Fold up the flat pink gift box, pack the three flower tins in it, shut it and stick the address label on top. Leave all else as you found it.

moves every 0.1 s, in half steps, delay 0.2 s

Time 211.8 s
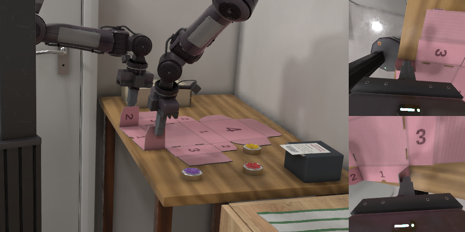C517 R500635653489596524539527412000e541527580 L477634705490599496590511541000e401565670

R482532533506500502500 L512532467
R487536523 L507536478
R493534512 L505534488
R498524502 L502524494
R500514498 L500514498
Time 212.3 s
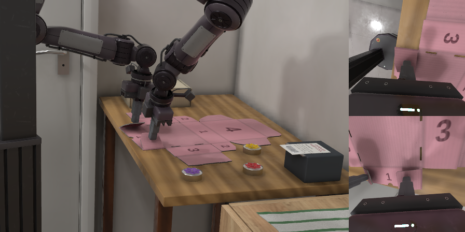C517 R496643662486595529539533414000e537534587 L481642696490599496590511541000e402566672

R500512498
hold
hold
R500474498e512484499 L494466510
R500436498498500498500e522466493 L493426520
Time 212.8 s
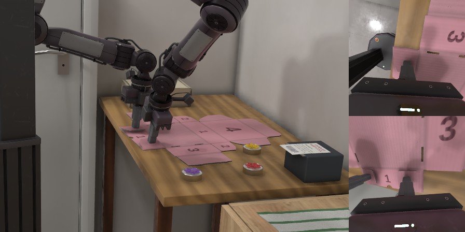C517 R496645663486594530539533414000e536535588 L481645695490599496590510541000e403566672

R506410502496502490500e526458497 L507416520
R518408503491502482500 L521430515500508500500
R552436511489502479500 L518460509496546498500
R585472518489504477500 L506486502492586496500
R602494509487504477500 L498500500490602496500
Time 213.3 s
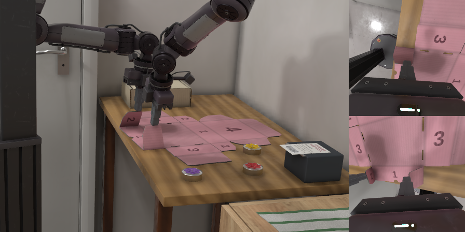C517 R498628663493596527540527412000e541527588 L483629699490599496592510539000e404566670

R602502493487504477500 L504500504490600496500e526500497
R599504477489502477500 L529492517500574494500
R598504467489502479500 L554486537510544491500
R598506461489504479500 L559488553513532489500
R596512463489504477500 L553492563513530489500
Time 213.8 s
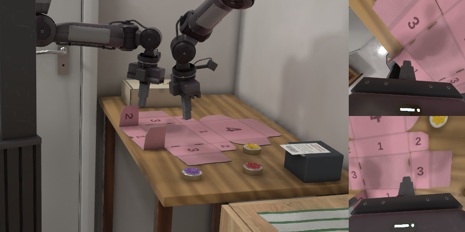C517 R524626663514598516541509409000e543521592 L487627702492600498591506458000e409566671

R588528466489504477500 L545496570515530489500
R577546474491504480500 L536498574515530489500
R553572487495502488500e482526531 L530502578513528487500
R530584499 L528504577513530487500
R512554503 L528510577515530487500e506476582
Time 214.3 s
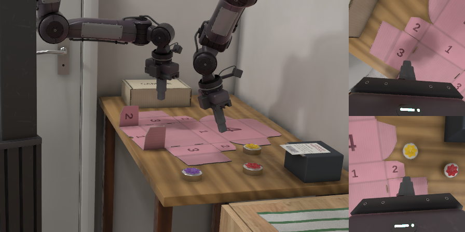C517 R550633654533594505538492408000e543521592 L502626719504599512575505434000e415565688

L528518573515530487500
R498498500 L527534563513530489500
L524552547513528489500
L519568529510520491500
R498500498 L515572515506512494500
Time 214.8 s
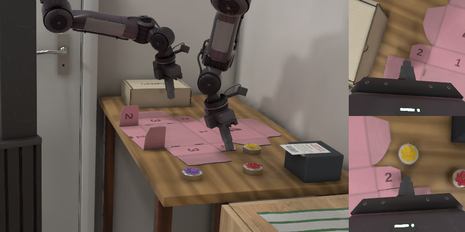C517 R555644654535594504537490408000e540526596 L510631740520596521553507416000e416558708

L510544504504506496500
L502512496
hold
hold
hold
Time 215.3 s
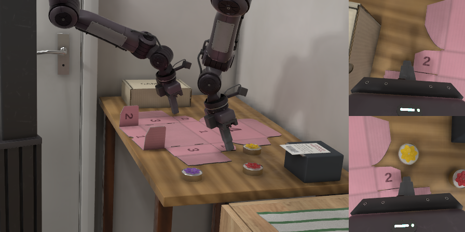C517 R555645654535594504537490408000e540526596 L514644745527593524544510411000e419556712

hold
R500506500504498502500 L504508496496502500500
R502512502506498502500 L508514494494504498500
R500508502 L506508492496502498500
R496502506502500500500 L502502490
